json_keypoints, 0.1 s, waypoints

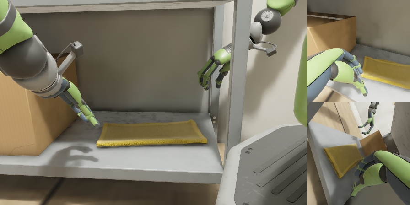R 585 -204 279, 45 -2 -89, 22 97 9, 40, tips 15 13 147, 23 69 144, 6 68 144. L 612 227 263, -6 -54 -84, -99 13 -1, 40, tips 15 -13 146, 23 -68 144, 6 -69 144. Camera 46 469 498, 75 -58 -31, -62 -78 -3
{"right": {"points": [530.5, -202.0, 385.9, 578.1, -233.4, 276.1, 591.1, -175.0, 281.5], "thumb": [14.8, 13.5, 146.5], "index": [23.2, 68.7, 143.9], "middle": [6.4, 68.3, 144.0]}, "left": {"points": [619.4, 291.4, 364.5, 582.4, 231.0, 263.1, 642.0, 223.2, 263.8], "thumb": [15.0, -13.3, 146.4], "index": [23.2, -68.3, 144.3], "middle": [6.3, -68.6, 143.7]}}

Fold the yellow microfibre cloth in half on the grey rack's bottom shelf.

{"right": {"points": [529.0, -204.9, 387.2, 577.0, -236.1, 277.5, 590.0, -177.6, 283.1], "thumb": [14.7, 13.5, 146.5], "index": [23.2, 69.4, 144.0], "middle": [6.3, 68.5, 144.1]}, "left": {"points": [612.9, 296.2, 364.9, 575.4, 235.5, 263.8, 635.1, 227.5, 264.4], "thumb": [14.9, -13.1, 146.5], "index": [23.2, -68.4, 144.3], "middle": [6.3, -68.9, 143.7]}}
